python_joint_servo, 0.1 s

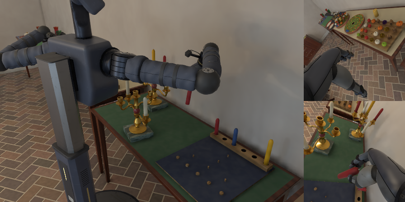R joints 74 75 -70 106 110 -73 -25, 448 -305 380, -23 1 -97, 54 83 -12, 14, tips 15 30 124, 24 59 126, 6 59 125, -10 42 56, -22 42 51. L joints 103 141 -83 133 68 -80 42, 200 579 423, 0 0 -100, -62 -78 0, 96, tips 15 12 123, 21 -106 124, 4 -106 125, -13 -107 122, -28 -104 102. Torso joints 812. Camera -570 -929 889, 67 59 -45, 65 -76 -3
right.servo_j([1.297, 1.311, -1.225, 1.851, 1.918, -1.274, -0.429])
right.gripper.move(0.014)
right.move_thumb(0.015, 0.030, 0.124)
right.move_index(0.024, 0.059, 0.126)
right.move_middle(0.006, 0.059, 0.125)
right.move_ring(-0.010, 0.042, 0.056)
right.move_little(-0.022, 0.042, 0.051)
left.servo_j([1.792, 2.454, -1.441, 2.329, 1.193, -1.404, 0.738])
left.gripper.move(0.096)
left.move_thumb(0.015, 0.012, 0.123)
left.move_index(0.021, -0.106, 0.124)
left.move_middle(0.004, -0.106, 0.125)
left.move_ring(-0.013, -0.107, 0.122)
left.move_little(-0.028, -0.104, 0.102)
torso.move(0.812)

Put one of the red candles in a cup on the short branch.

right.servo_j([1.332, 1.204, -1.210, 1.901, 1.965, -1.321, -0.433])
right.gripper.move(0.000)
right.move_thumb(0.017, 0.046, 0.120)
right.move_index(0.022, 0.050, 0.123)
right.move_middle(0.006, 0.051, 0.122)
right.move_little(-0.021, 0.042, 0.051)
left.servo_j([1.792, 2.454, -1.440, 2.329, 1.194, -1.404, 0.738])
